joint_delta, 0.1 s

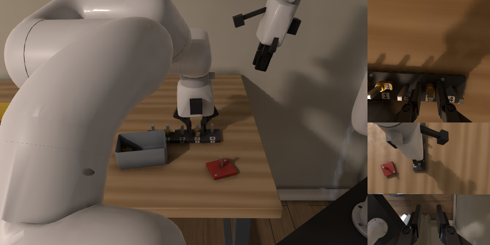R joints -63 -35 45 131 40 75 -88, 450 -330 1019, 15 21 -97, 81 -59 0, 28. L joints 47 44 0 77 -2 55 15, 521 -156 836, 7 -5 -100, -54 -84 0, 28. Camera -65 244 1278, 73 -45 -51, -55 -83 -5

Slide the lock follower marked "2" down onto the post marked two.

L501498501502500499501501
